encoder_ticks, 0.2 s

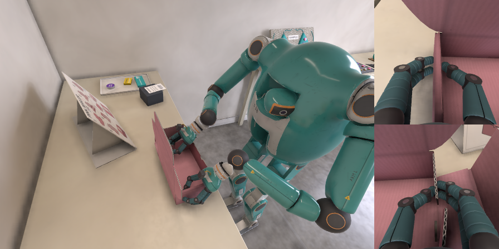R joints 27 29 -43 111 -8 -74 149, 503 -126 29, 78 1 -62, -1 -100 -1, 0, tips 0 -7 145, 12 7 147, -12 8 146. L joints 33 31 -47 110 -1 -73 152, 514 109 34, 76 -6 -64, -5 -100 4, 12, tips 0 17 145, 12 -12 146, -12 -13 145. Torso joints 484. Base. Camera 677 429 699, -32 -68 -66, -92 38 4
2359,2373,1562,3317,1957,1211,3741,0,0,-7,145,12,7,147,-12,8,146,2427,2405,1517,3298,2033,1223,3773,12,0,17,145,12,-12,146,-12,-13,145,484,0,0,2048

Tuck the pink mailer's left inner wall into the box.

2349,2374,1555,3308,1930,1233,3754,0,0,6,138,12,-5,141,-12,-2,142,2413,2372,1524,3267,1991,1221,3762,0,0,11,143,12,-8,145,-12,-11,144,483,0,0,2048
